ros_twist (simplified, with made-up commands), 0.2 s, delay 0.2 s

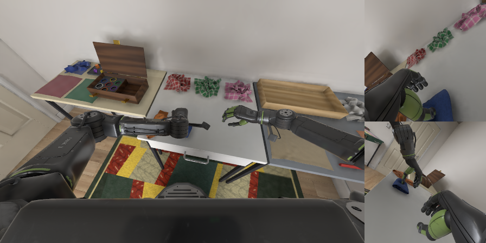R 446 -233 852, 21 44 -87, 39 78 49, 24, tips 15 27 124, 21 66 125, 4 67 125, -13 67 122, -27 68 110. L 466 -8 827, 21 0 -98, -98 3 -21, 52, tips 15 -13 125, 21 -80 125, 4 -80 125, -13 -81 122, -27 -83 110. Base. Head 0 55. Camera 94 -2 1361, 57 0 -82, 0 -100 0

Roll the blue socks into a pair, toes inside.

right_twist: {linear: {x: 0.000, y: 0.000, z: 0.000}, angular: {x: 0.00, y: 0.00, z: 0.00}}
right_gripper: {position: 0.024}
right_thumb: {thumb_x: 0.000, thumb_y: 0.000, thumb_z: 0.000}
right_index: {index_x: 0.000, index_y: 0.000, index_z: 0.000}
right_middle: {middle_x: 0.000, middle_y: 0.000, middle_z: 0.000}
right_ring: {ring_x: 0.000, ring_y: 0.000, ring_z: 0.000}
right_little: {little_x: 0.000, little_y: 0.000, little_z: 0.000}
left_twist: {linear: {x: 0.001, y: 0.010, z: 0.077}, angular: {x: 0.00, y: 0.12, z: -0.04}}
left_gripper: {position: 0.042}
left_thumb: {thumb_x: -0.002, thumb_y: -0.011, thumb_z: 0.002}
left_index: {index_x: 0.000, index_y: 0.012, index_z: 0.000}
left_middle: {middle_x: 0.000, middle_y: 0.013, middle_z: 0.000}
left_ring: {ring_x: 0.000, ring_y: 0.013, ring_z: 0.000}
left_little: {little_x: 0.000, little_y: 0.007, little_z: 0.000}
cmd_vel: {linear: {x: 0.000, y: 0.000}, angular: {z: 0.00}}
head: {pan: 0.00, tilt: 0.00}
